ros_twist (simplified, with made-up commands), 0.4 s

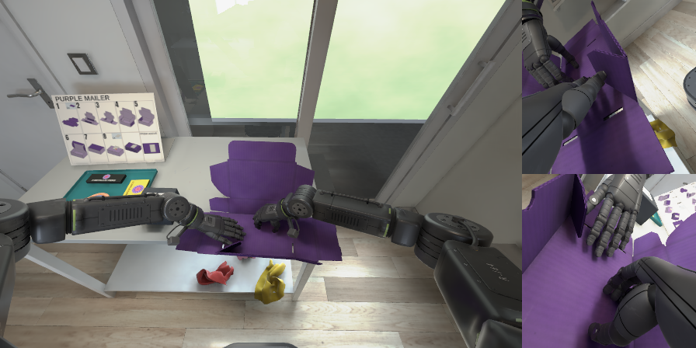R 473 -19 815, 0 1 -100, 33 95 0, 39, tips 12 13 104, 18 65 105, 3 65 105, -10 66 102, -24 68 92. L 433 145 805, -3 4 -100, -9 100 4, 25, tips 46 -88 62, 22 -121 81, 4 -130 85, -15 -122 82, -34 -103 71. Base. Head 0 45. Camera 132 0 1415, 71 0 -71, 0 -100 0

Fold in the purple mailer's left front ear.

right_twist: {linear: {x: 0.000, y: 0.000, z: 0.000}, angular: {x: 0.00, y: 0.00, z: 0.00}}
right_gripper: {position: 0.048}
right_thumb: {thumb_x: 0.000, thumb_y: 0.000, thumb_z: 0.000}
right_index: {index_x: 0.000, index_y: 0.000, index_z: 0.000}
right_middle: {middle_x: 0.000, middle_y: 0.000, middle_z: 0.000}
right_ring: {ring_x: 0.000, ring_y: 0.000, ring_z: 0.000}
right_little: {little_x: 0.000, little_y: 0.000, little_z: 0.000}
left_twist: {linear: {x: 0.044, y: 0.171, z: 0.062}, angular: {x: 0.09, y: 0.02, z: 0.10}}
left_gripper: {position: 0.025}
left_thumb: {thumb_x: 0.000, thumb_y: 0.000, thumb_z: 0.000}
left_index: {index_x: 0.000, index_y: 0.000, index_z: 0.000}
left_middle: {middle_x: 0.000, middle_y: 0.000, middle_z: 0.000}
left_ring: {ring_x: 0.000, ring_y: 0.000, ring_z: 0.000}
left_little: {little_x: 0.000, little_y: 0.000, little_z: 0.000}
cmd_vel: {linear: {x: 0.000, y: 0.000}, angular: {z: 0.000}}
head: {pan: 0.00, tilt: 0.00}
